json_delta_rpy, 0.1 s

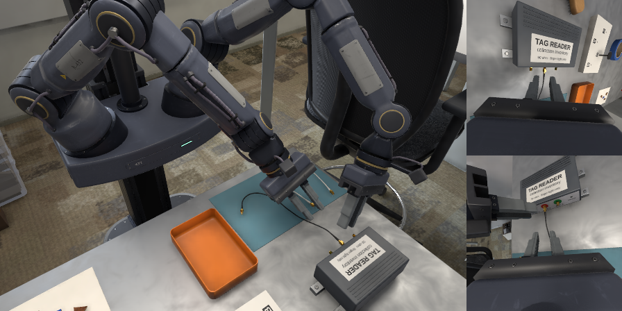R 540 174 77, 62 31 -73, 0 -92 -39, 22. L 607 207 81, 17 -49 -85, 0 -87 50, 21. Base. Camera 835 -236 662, -62 42 -66, 58 82 -2

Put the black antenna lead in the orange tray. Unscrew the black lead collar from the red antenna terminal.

{"right": {"position": {"x": 7.8, "y": 1.5, "z": -7.8}, "rotation": {"roll": -0.1, "pitch": 0.2, "yaw": 0.0}, "grip": 0.14}, "left": {"position": {"x": 2.0, "y": -4.5, "z": -7.9}, "grip": 0.17}}
